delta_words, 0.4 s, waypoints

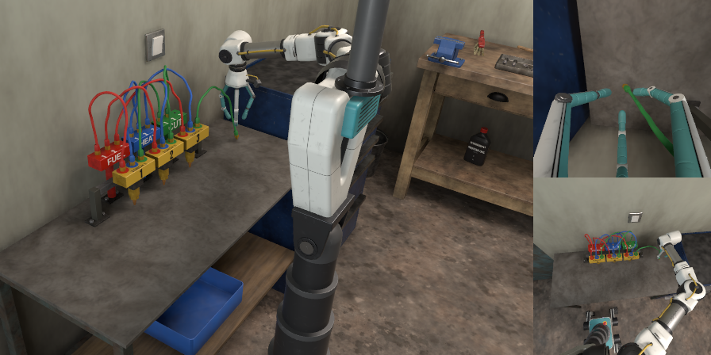R -44 841 1741, 2 99 12, -85 8 -52, 48, tips 0 -31 200, 27 16 200, -26 15 200. Base. Camera 929, 4 53 85, 100 -8 0

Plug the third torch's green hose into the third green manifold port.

R down 10 near 2 tipaway 1 cw 1 tipleft 1 close 1t500500500i500500500m500500500 B500500500
